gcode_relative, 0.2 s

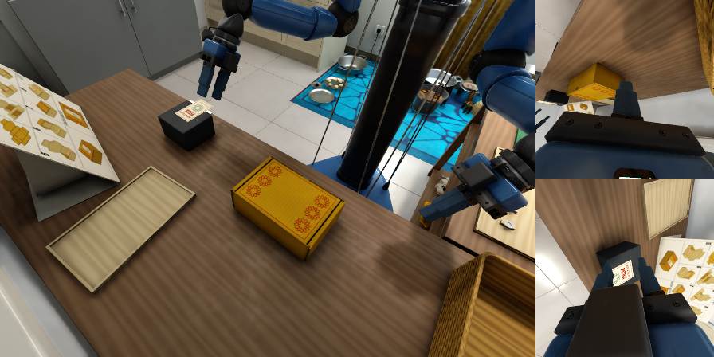R 446 -362 911, 58 -2 -81, 81 -3 58, 46. L 463 229 904, 45 -43 -79, 77 64 9, 0. Base. Camera 847 127 1308, -51 -36 -78, -60 80 2

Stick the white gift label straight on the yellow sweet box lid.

T1 G91 G1 X-26.5 Y-40.0 Z-4.6 A0.3 B4.8 C-0.7 S45.7
